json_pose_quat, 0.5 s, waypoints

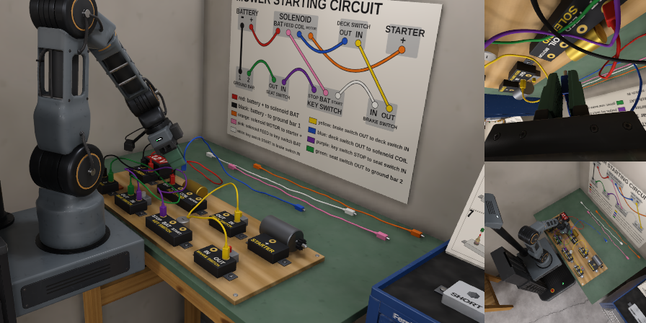R 381 64 981, 37 -31 -88, 63 77 -1, 12. Base. Camera -314 -972 1448, 62 70 -35, 76 -65 4
{"arm": {"position": [0.381, 0.064, 0.981], "rotation": [0.234, 0.326, 0.912, -0.087], "gripper": 0.012}, "base": [0.000, 0.000, 0.000]}

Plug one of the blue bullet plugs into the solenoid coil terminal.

{"arm": {"position": [0.393, 0.053, 0.925], "rotation": [0.234, 0.326, 0.912, -0.086], "gripper": 0.000}}
